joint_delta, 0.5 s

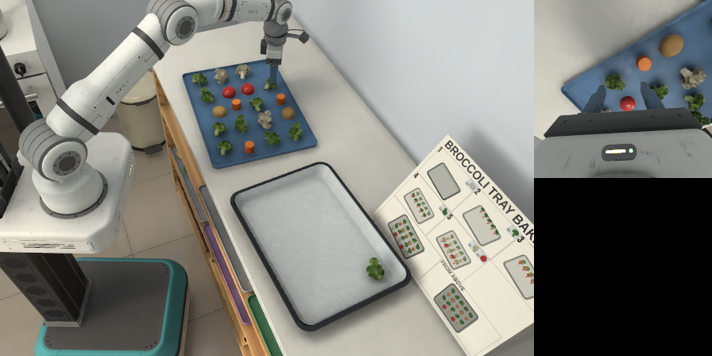R joints -45 58 56 -1 65 50, 570 500 85, 1 0 -100, -9 -100 0, 63. Torso joints 534. Base. Camera 514 -705 1030, 3 63 -78, 100 0 4

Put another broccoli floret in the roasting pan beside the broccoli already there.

R484528462505512499500 B500500500
